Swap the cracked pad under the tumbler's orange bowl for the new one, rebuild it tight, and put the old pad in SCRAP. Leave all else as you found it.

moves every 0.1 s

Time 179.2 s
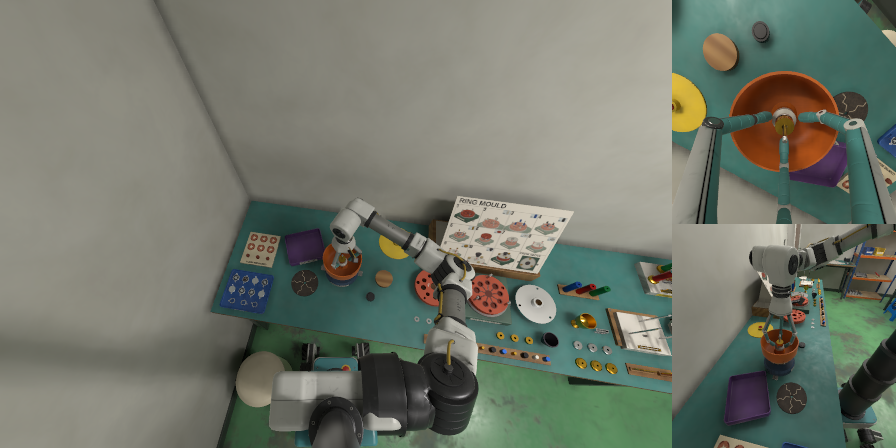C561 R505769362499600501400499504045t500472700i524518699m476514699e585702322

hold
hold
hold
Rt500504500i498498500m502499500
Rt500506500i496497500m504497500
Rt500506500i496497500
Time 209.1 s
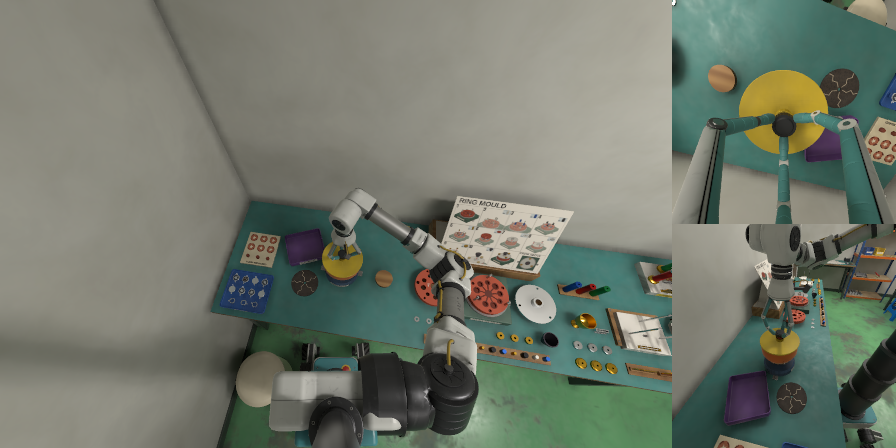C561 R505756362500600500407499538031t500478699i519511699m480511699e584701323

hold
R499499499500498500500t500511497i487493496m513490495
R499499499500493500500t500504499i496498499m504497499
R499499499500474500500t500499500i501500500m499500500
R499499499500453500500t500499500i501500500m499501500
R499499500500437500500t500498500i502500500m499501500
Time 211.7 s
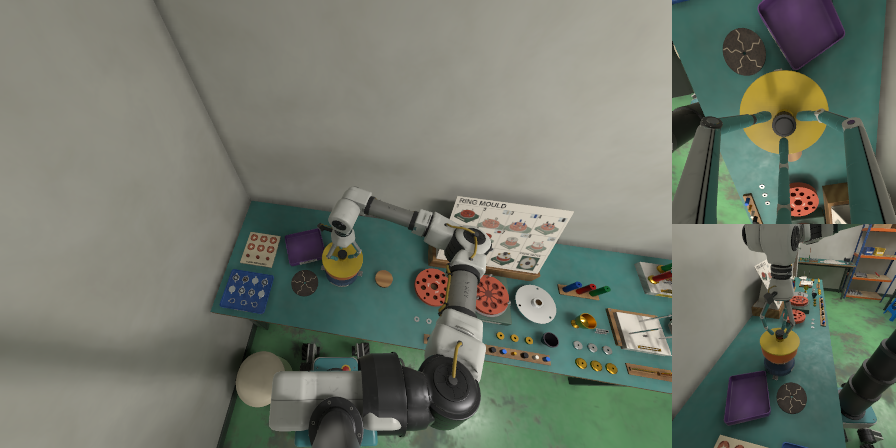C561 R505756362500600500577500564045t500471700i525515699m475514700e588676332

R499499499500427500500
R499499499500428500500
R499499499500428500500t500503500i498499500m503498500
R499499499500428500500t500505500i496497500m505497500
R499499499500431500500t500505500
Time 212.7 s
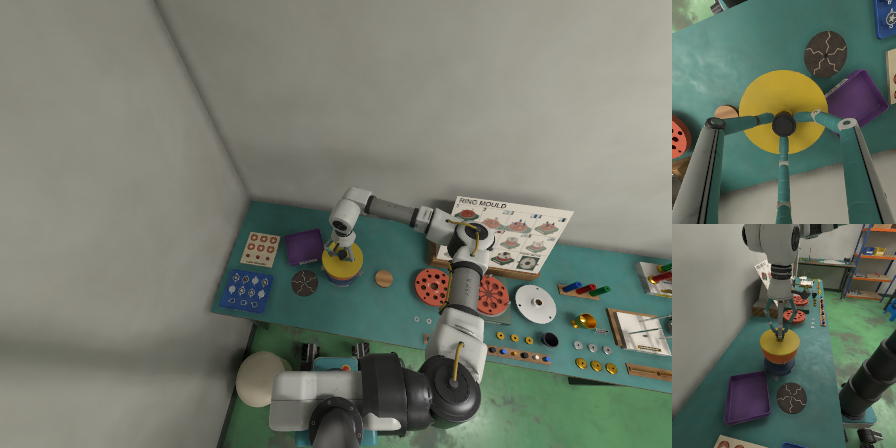C561 R505756362500600500454500589034t500477699i521511699m480512700e588672333

R499499499500570500500t500510497i488494496m513492496
R499498499500572500500m512492496
R499498499500573500500i487495496
R499499499500573500500
R499499499500573499500
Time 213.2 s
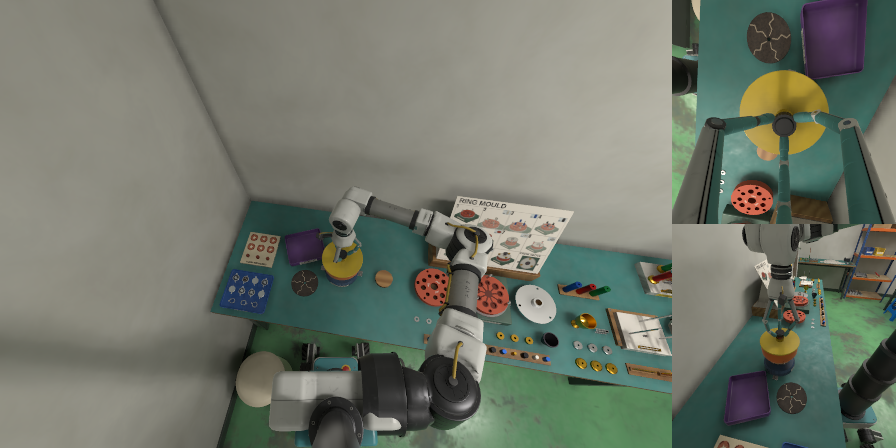C561 R505756362500600500541500591033t500478699i520511699m480512699e588676332

R499499499500573499500
R499498499500573500500
R499498499500573500500
R499498499500573500500m511491496
R499499499500573500500
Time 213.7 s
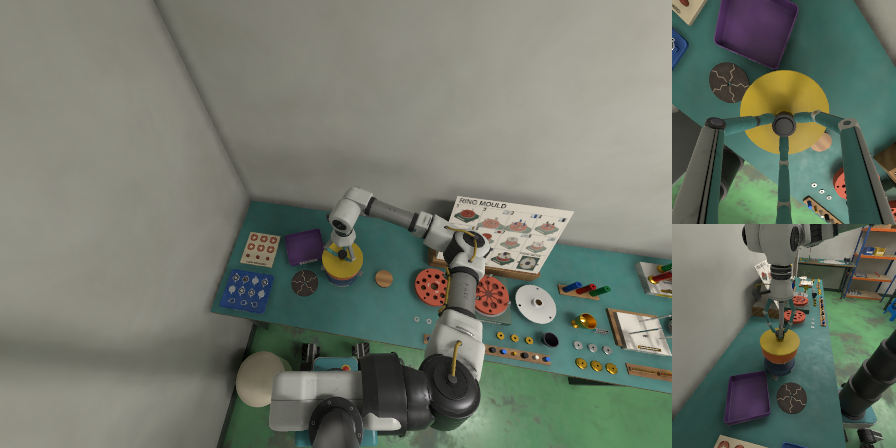C561 R505756362500600499600500501033t500478699i520511699m480511699e588680331

R499499499500573499500
R499499498500573499500
R499498498500573499500
R499498498500573500500
R499498499500572500500
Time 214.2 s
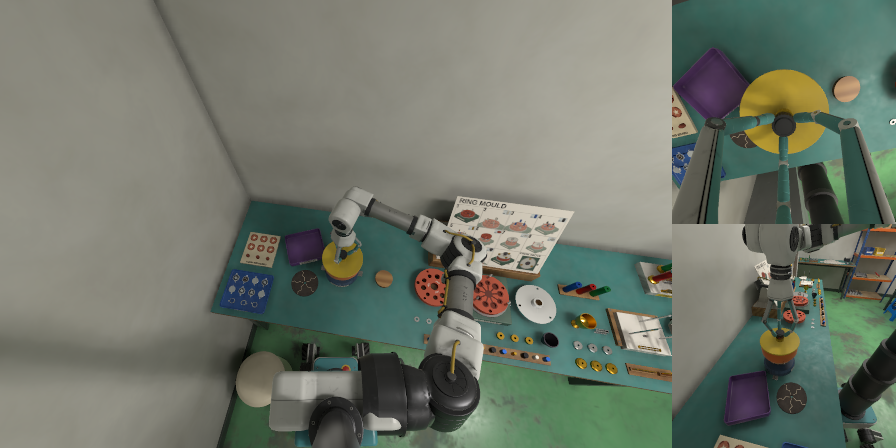C561 R505756361500600499552500415033t500477699i520511699m480511699e588685329

R499498498500572500500
R499499498500573500500
R499499499500573499500
R499499499500573499500
R499498499500573499500
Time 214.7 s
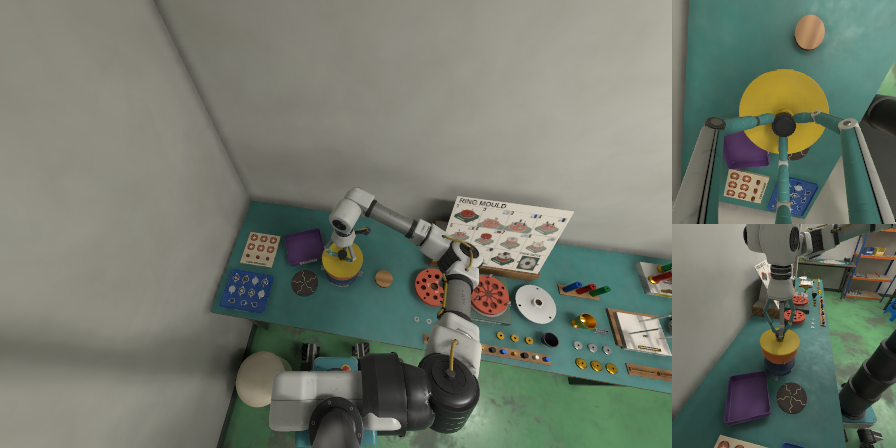C561 R505756362500600500454499411033t500477699i519511699m480511699e587690327

R499498499500573500500
R499498499500573500500
R499499498500573500500
R499499499500573500500
R499498499500569499500
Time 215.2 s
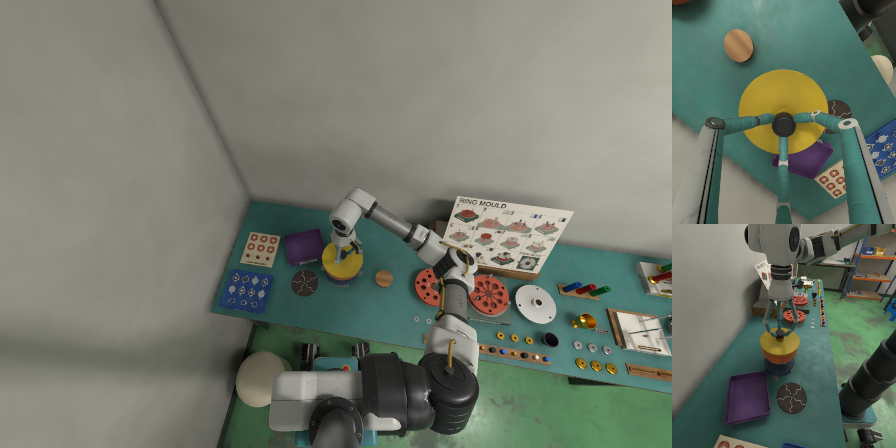C561 R505756362499600500401499484033t500477699i519511699m479511699e585697325

R499499499500550499500
hold
hold
R499498499501503500500t500509498m513493496
hold
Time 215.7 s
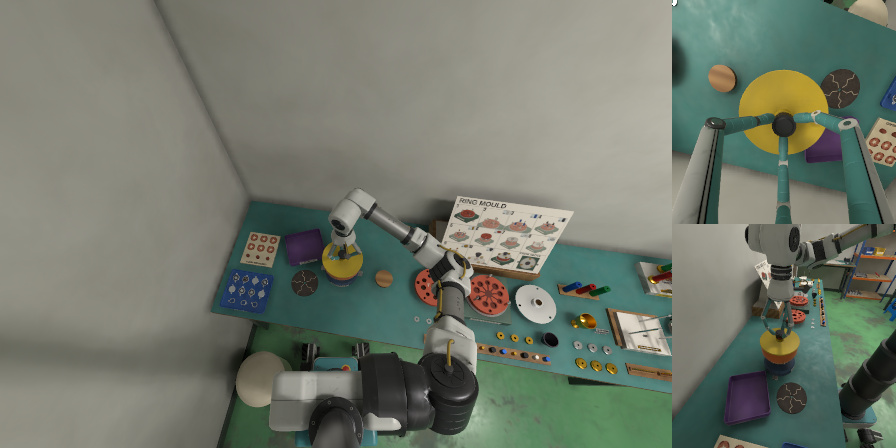C561 R505756362500600500407500537033t500478699i519512699m479511699e584700324

hold
R499498499500500500500
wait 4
R499498499500498500500t500504499i494497498m506496498
R499498499500493500500t500501500i500500501m500500501
R499498499500474500500t500499500i501500500m499501500
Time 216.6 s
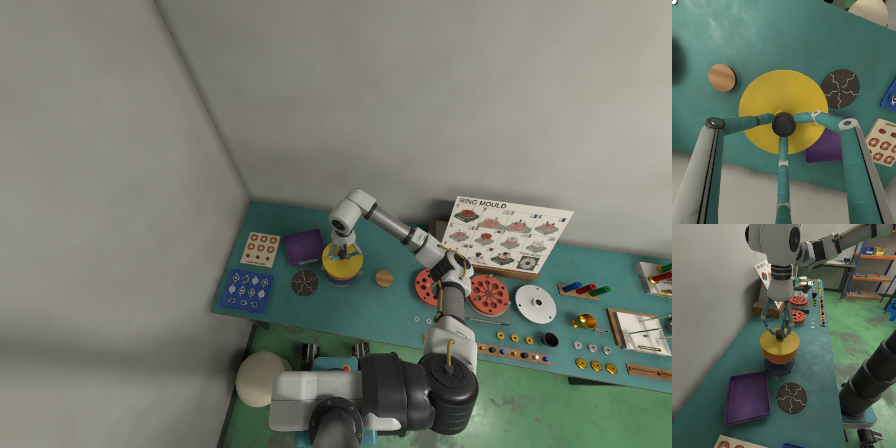C561 R505756362500600500407500536034t500477699i520512699m479511700e584700324

R499498499500453500500t500498500i501501500m499501500
R499499499500437500500t500498499i502501499m499501499
R499499499500430500500t500497500i503501500m498502500
R499499499500428500500
R499499499500428500500m498501500
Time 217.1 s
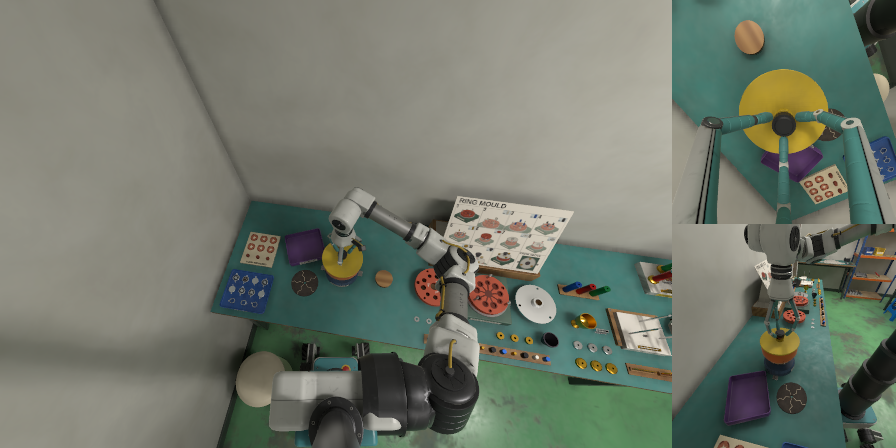C561 R505756362500600500406500467040t500474699i523513699m477513699e586694326

R499499499500428500500t500498500i501501500m499501500
R499499499500428500500i501501500m499501500
R499499499500427500500
R499499499500427500500
R499499499500427500500
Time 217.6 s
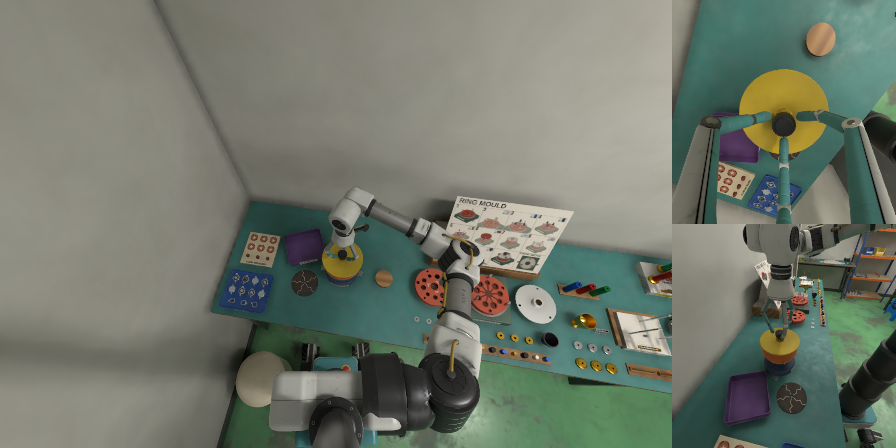C561 R505756362500600500490500400044t500471699i524514699m476514699e587688329

R499498499500428500500
R499498499500428500500
R499499499500428500500
R499499499500427500500
R499499499500427500500
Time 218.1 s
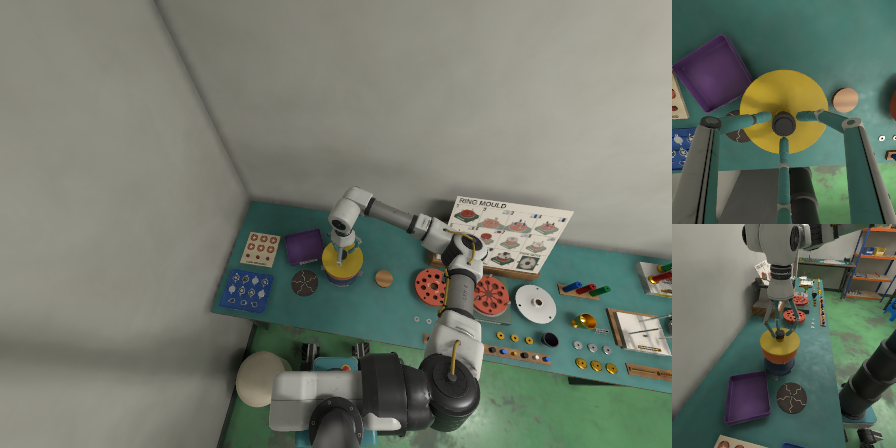C561 R505756362500600500580499440044t500471699i524514699m476514699e588682331

R499499498500427500500
R499499499500428500500
R499499499500428500500
R499498499500428500500
R499499499500427500500
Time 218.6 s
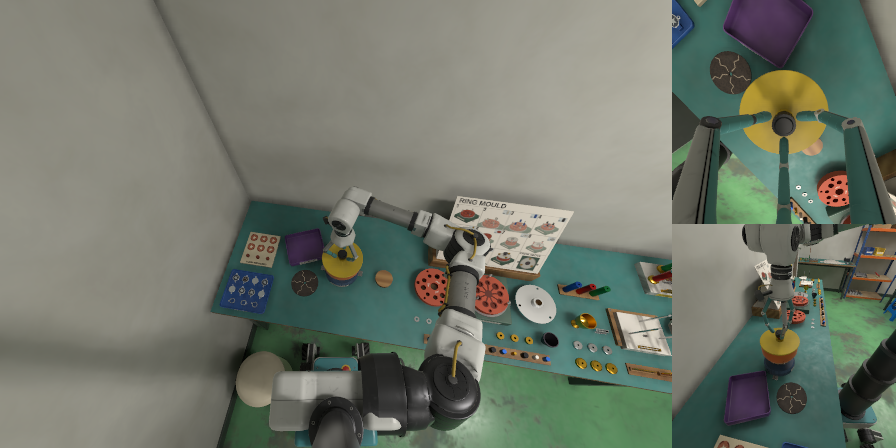C561 R505756362501600500593499538044t500471699i524514699m476514699e588677332

R499499499500427500500
R499499499500427500500
R499499499499428500500
R499499499500428500500
R499499499500428500500t500502500i498499500m502499500
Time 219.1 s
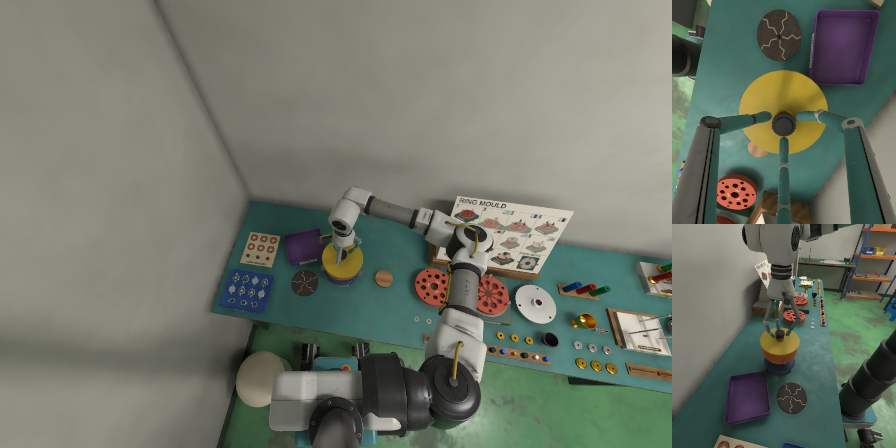C561 R505756362500600500525500597044t500471699i524514699m476514699e588674333

R499499498500427500500t500504500i496498500m504498500
R499498499500431500500
R499499499500451500500t500504500i497498500m504498500
R499499499500478500500t500504500i497498500m504497500
R499499499500514500500t500499500i501500500m501500500
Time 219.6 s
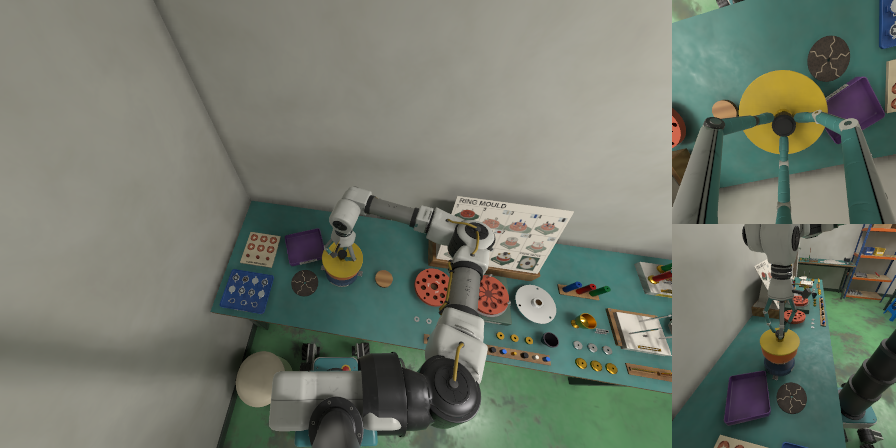C561 R505756362500600500439500579035t500476699i521513699m479512700e588671333

R499499499500543500500t500504499i494496498m507497498
R499499499500562500500t500509497i487493496m513492495
R499499499500570500500t500514496i482490494m517487493
R499499498500572500500i483492495
R499499499500573500500t500510498i486494496m512489496
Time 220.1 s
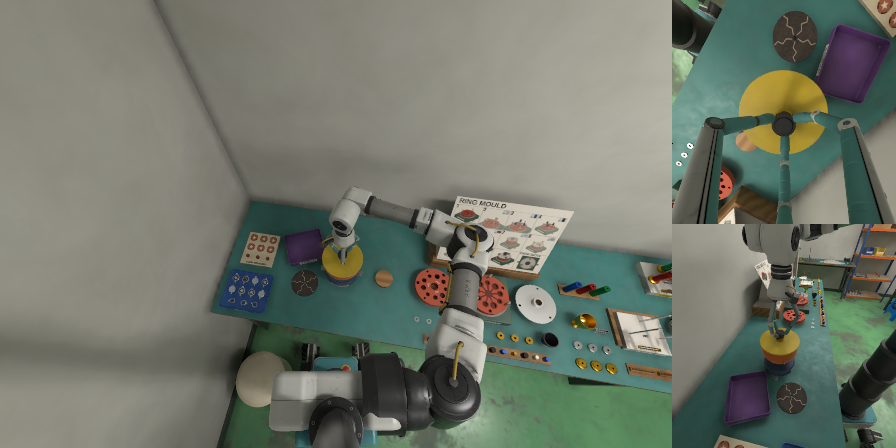C561 R505756362500600500511500599032t500477698i519511699m481513699e588674333

R499499498500573500500t500508498i489496497m509490497
R499499499500573500500
R499499498500573500500
R499499498500573500500
R499499498500573500500
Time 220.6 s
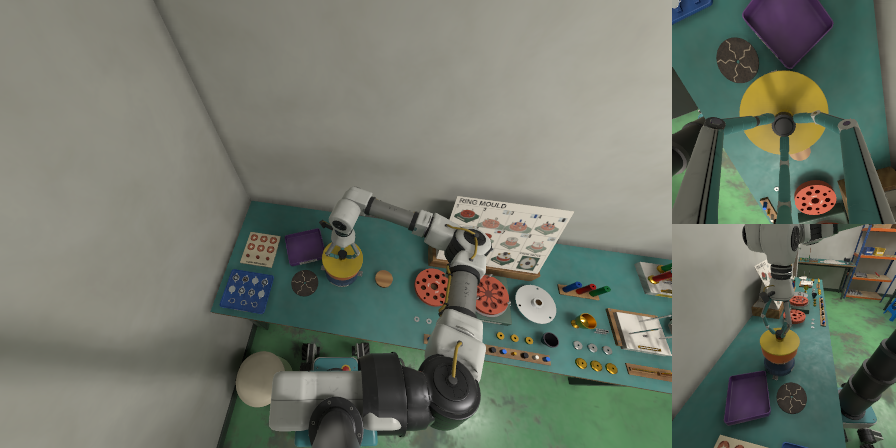C561 R505756362500600500591500541033t500477699i519511699m481512699e588678332

R499499499500573500500t500509497i487494496m512489495
R499499499500573500500t500511497i485494496m513488495
R499499499500573500500t500509497i487495496m511488495
R499499499500573500500t500511498i485494496m513487495
R498499498500573500500t500508498i490496497m510490496
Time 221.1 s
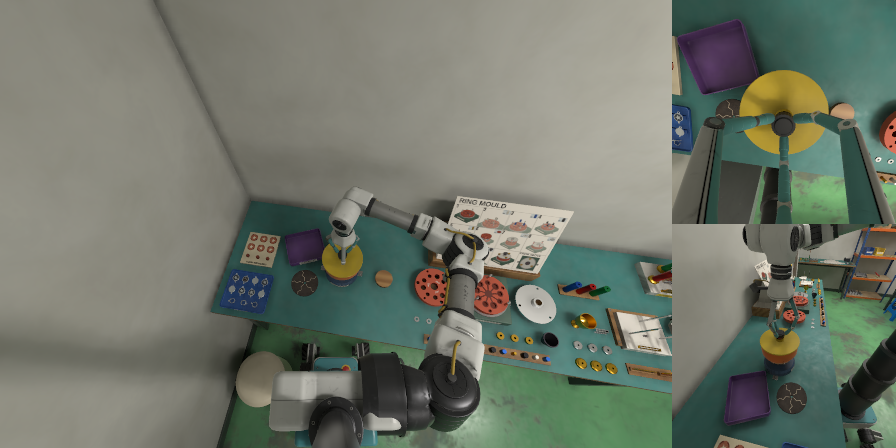C561 R505756362500600500582500443032t500477698i518511699m480511699e588682330

R498499499500573500500
R498499499500573500500
R498499499500573500500t500509498i489495497
R498499499500573500500t500510497i487494496m513488495
R498499499500572500500t500509498i489495497m511489496
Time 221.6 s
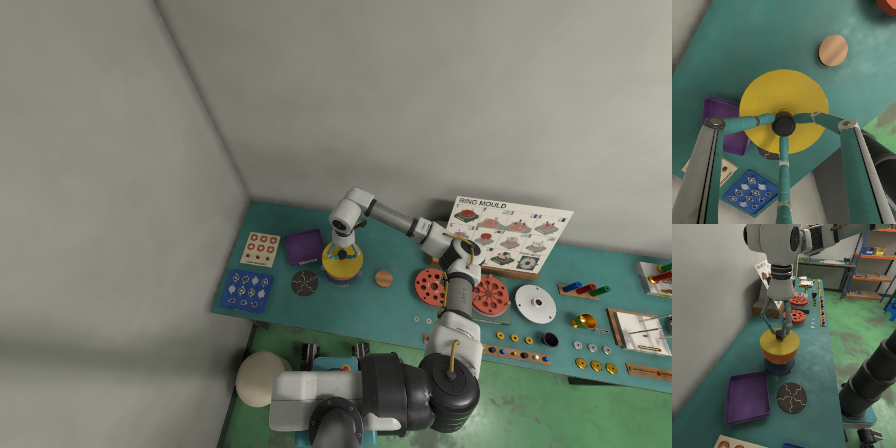C561 R505756362500600500493500400032t500477699i519512699m480512699e587688328

R499499499500572500500t500510497i487494496m512488495
R499499499500573500500t500511497i485493495m514487494
R499499499500573500500t500510497i487494496m512488495
R499499500500573500500t500508498i489495497m511489496
R499499500500573500500i490496497m510490496
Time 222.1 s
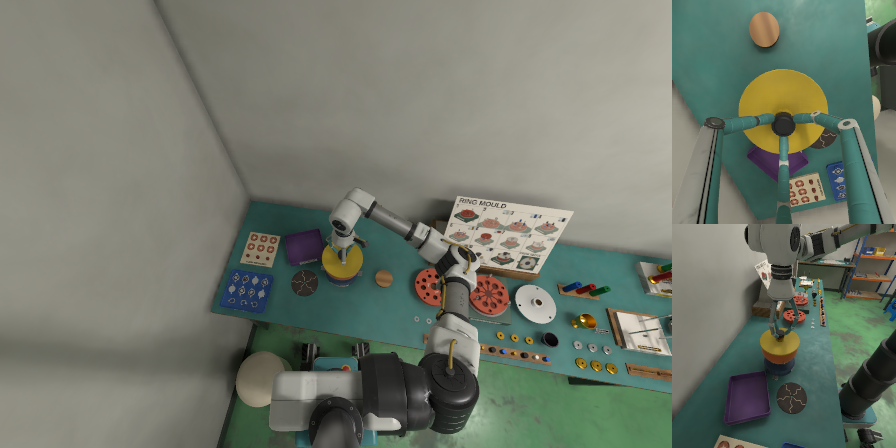C561 R505756362499600500416499446032t500477699i518511699m480511699e586694326

R499499500500573500500
R499499499500569500500i489495497
R499499499500550499500
R499499499500528499500
hold
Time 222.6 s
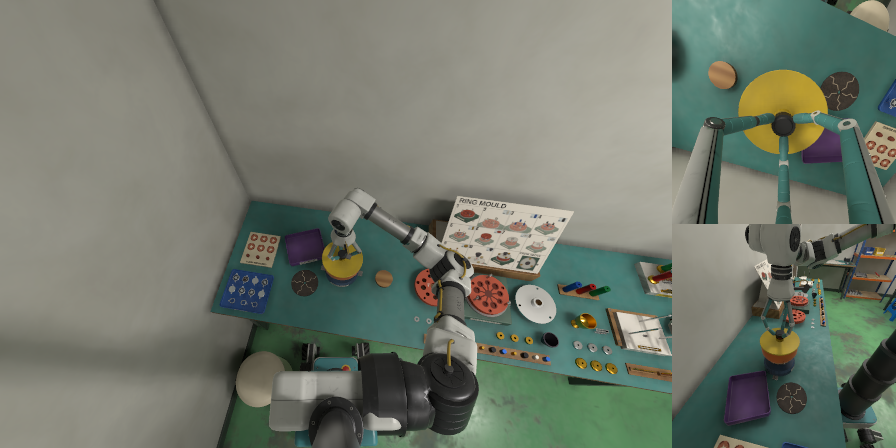C561 R505756362500600500406500535032t500477699i519511699m480511699e583700324

R500499499500503500500
hold
hold
hold
R500499499500498500500t500506498i492496497m508492497
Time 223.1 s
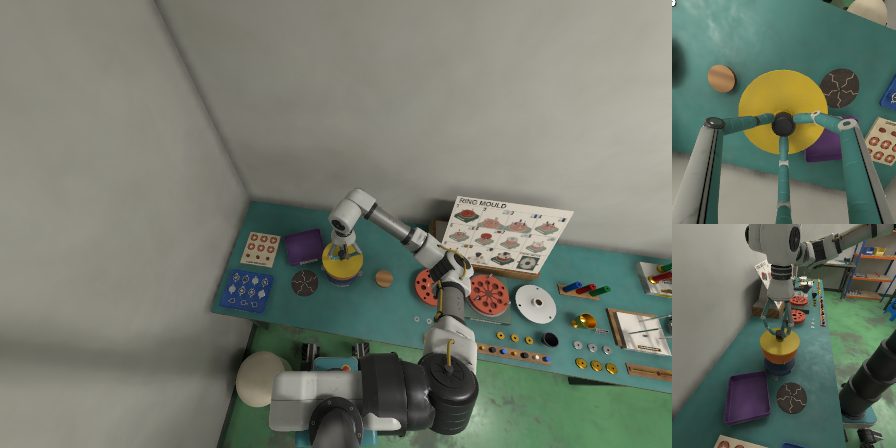C561 R505756362500600500407500538032t500477699i519512699m480511699e584700324

R500499499500493500500t500502499i497499499m503497499
R500499499500474500500t500499500i501500500m499500500
R499499499500454500500t500499500i501500500m499501500
R499499499500439500500t500498500i502500500m499501500
R499499499500433500500t500497500i502500500m499501500
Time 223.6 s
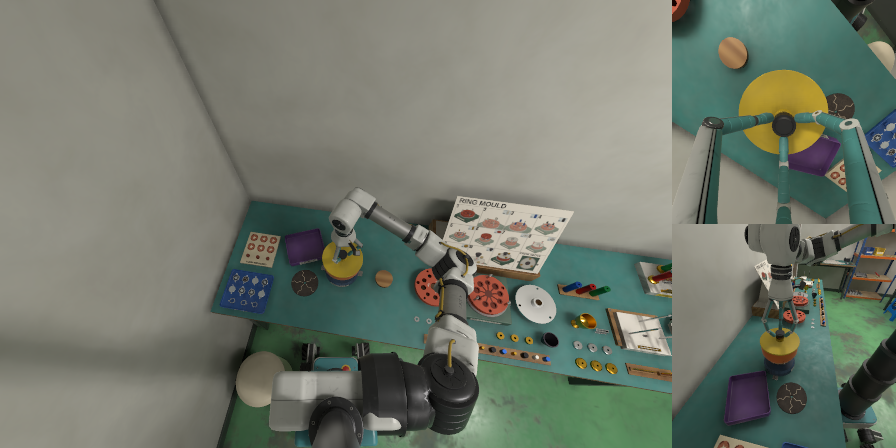C561 R505756362500600500401500488037t500475698i521513699m478512699e585697325

R499499499500431500500m498501500
R499499499500430500500t500499500
R499499499500430500500t500499500i502501500m498501500
R499498499500430500500t500499501i503501501m499501500
R499499499500430500500
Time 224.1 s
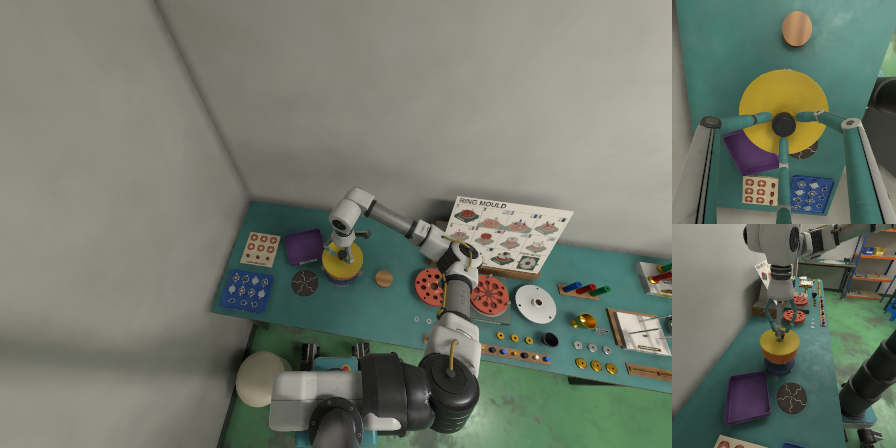C561 R505756362500600500456500410043t500472699i524514699m475514699e587691328

R499498499500429500500t500499501
R499499499500429500500i501500500
R498499499500430500500
R499499499500430500500
R499499499500430501500
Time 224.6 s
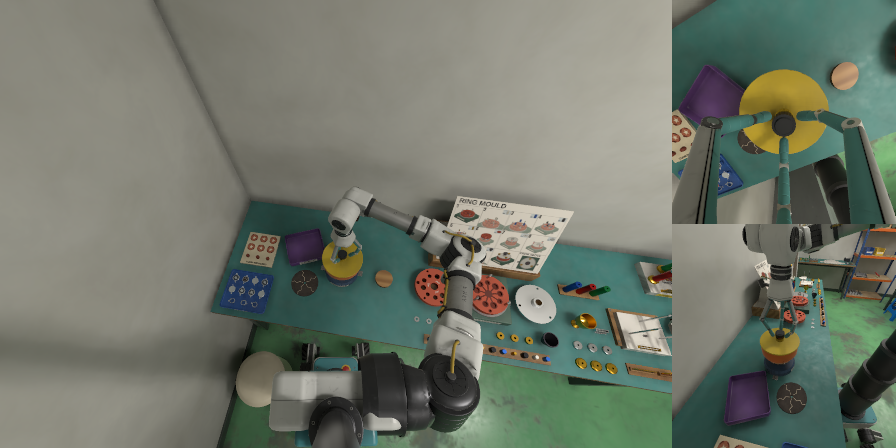C561 R505756362500600500552499414044t500471700i525514700m476514699e587685330

R499499499500430501500
R499499499500430500500
R499499499500430500500
R499498499500429500500
R499499499500429500500
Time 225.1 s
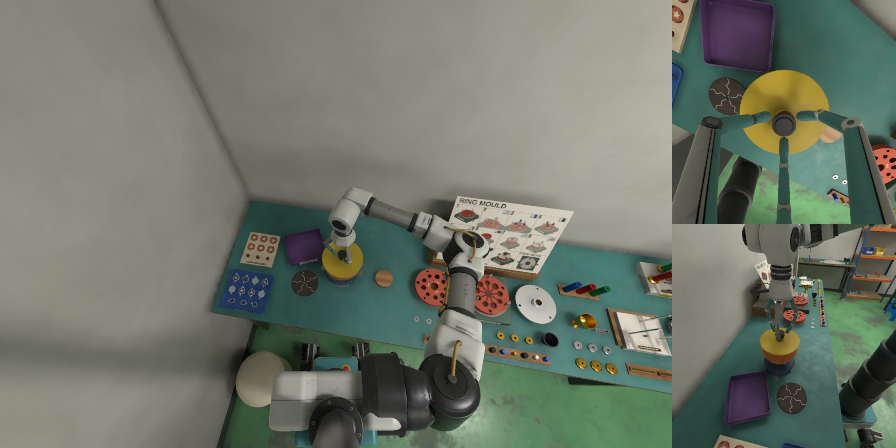C561 R505756362500600500600500497044t500471700i525514700m476514699e588680331

R499499499500430500500
R499499499500430500500
R499499499500430500500
R499499499500430500500
R499499499500430500500
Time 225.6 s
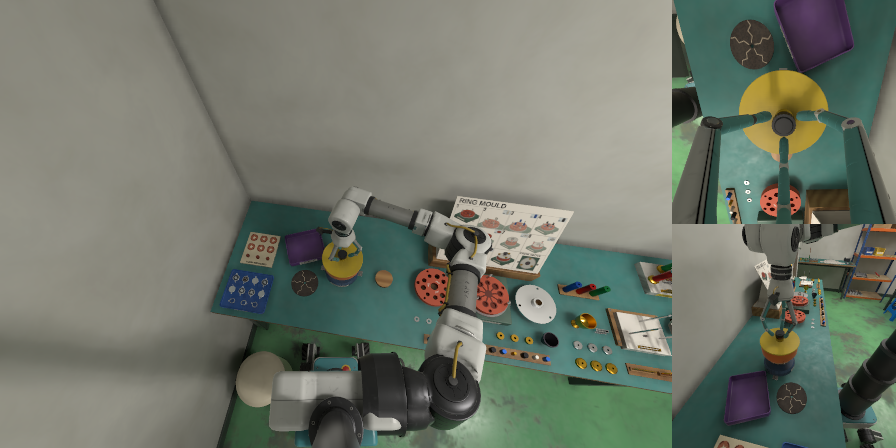C561 R505756362500600500565500576044t500471700i525514700m476514699e588676332

R499499499500430500500
R499498499500429500500
R499499499500429500500
R499499498500430500500t500503500i497498500m502499500
R499499499500430500500t500505500i495497500m504498500
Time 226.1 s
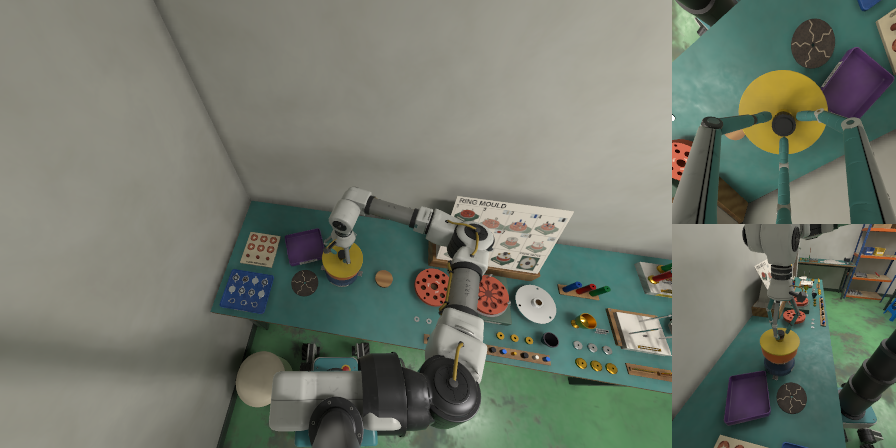C561 R505756362500600500462500592042t500473700i524514700m476514699e588672333

R499499499500434500500t500505500
R499499499500453500500t500505500i495497500m504498500
R499499499500479500500t500505500i495497500m504498500
R499499499500514500500t500504499i496497499m505498499
R499499499500543500500t500511496i487491495m514492495
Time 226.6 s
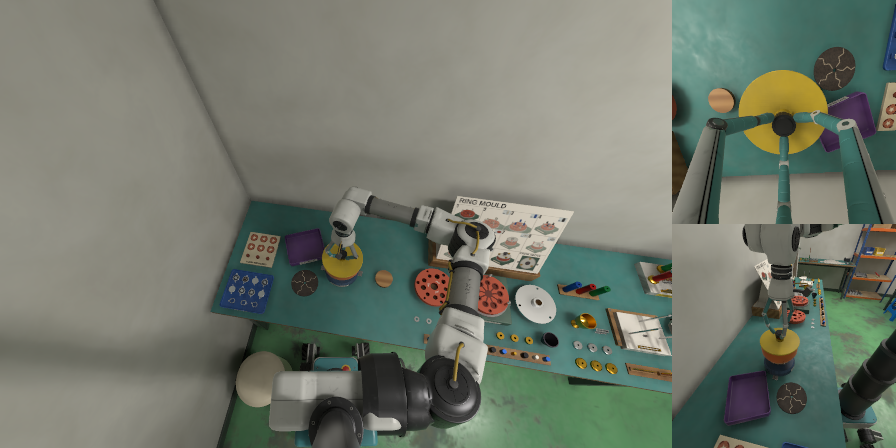C561 R505756362500600500430500571034t500477700i520511700m480513700e588671334

R499499499500562500500t500518493i478487490m522487491
R499499499500570500500t500520493i474487489m523484490
R499499499500572500500
R499498499500573500500
R499498499500573500500t500518494
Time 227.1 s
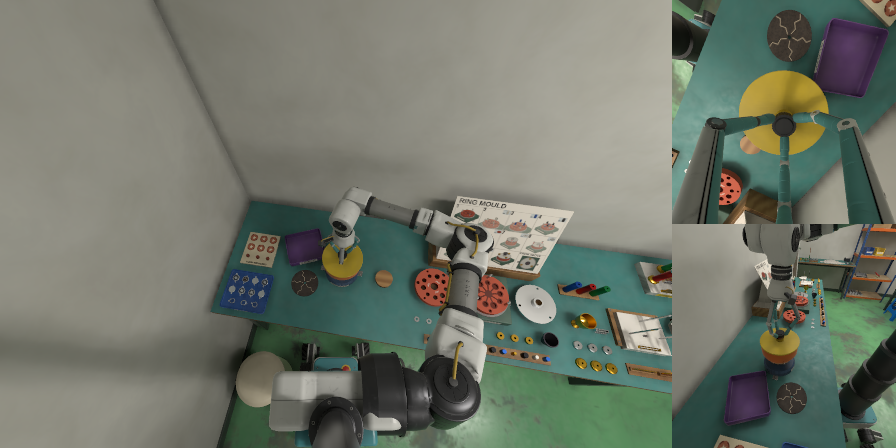C561 R505756362500600500520500598031t500478699i519511699m481512699e588674333

R499498499500573500500
R499498499500573500500
R499498499500573500500
R499498499500573500500
R499498499500573500500
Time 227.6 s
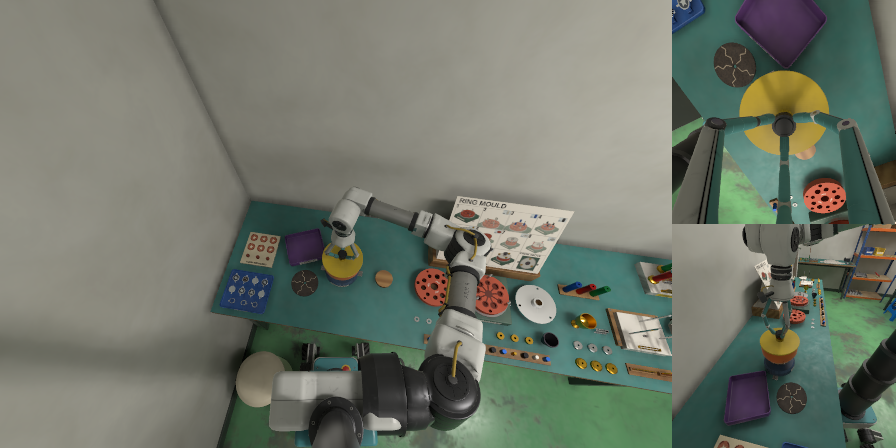C561 R505756362500600500594500533031t500478699i519511699m481512699e588678331

R499498499500573500500
R499498499500573500500
R499498499500573500500
R499498498500573500500i475488490m522484491
R499498498500573500500
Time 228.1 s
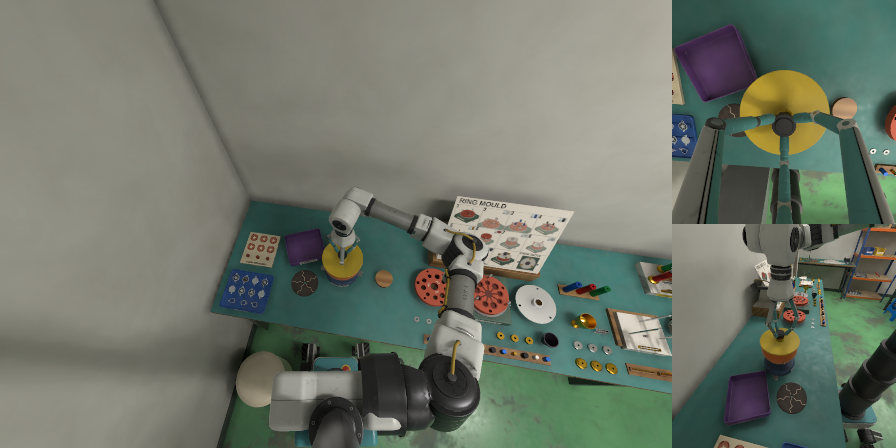C561 R505756362500600500576500435031t500478699i519511699m481512699e588683330

R499498498500572500500
R499498498500572500500
R499498498500573500500
R499498499500573500500
R498498499500573500500
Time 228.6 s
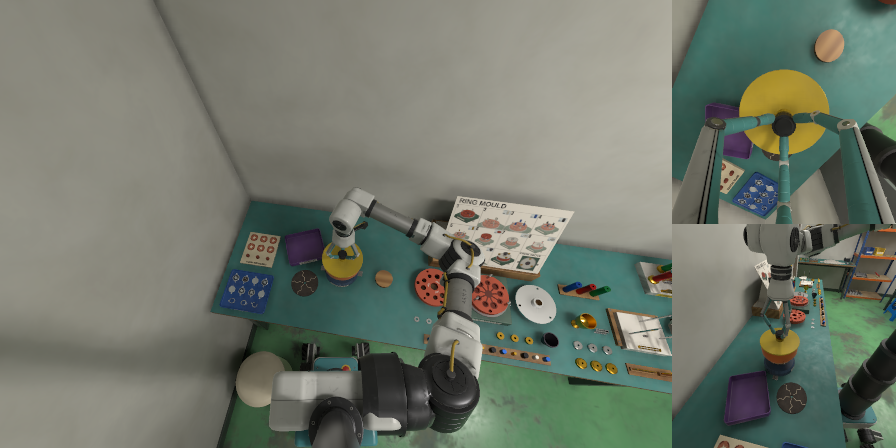C561 R505756362499600500494500400031t500478699i519511699m481511699e587688328

R498498499500573500500
R498498499500573500500
R499498499500573500500e499512495
R499498499500573500500
R499498499500573500500
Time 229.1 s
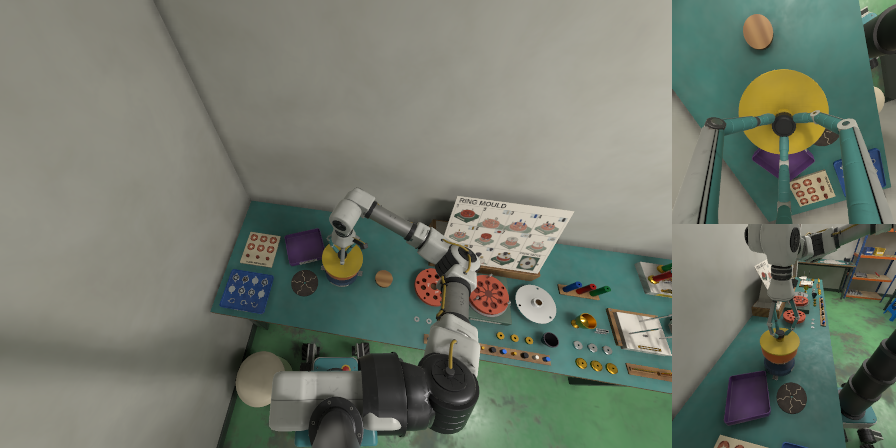C561 R505756362499600500407499463031t500478699i519511699m481511699e586694326

R499498499500569500500
R499498499500550499500
R499498499i474489491m522483491
hold
R499498499500503500500
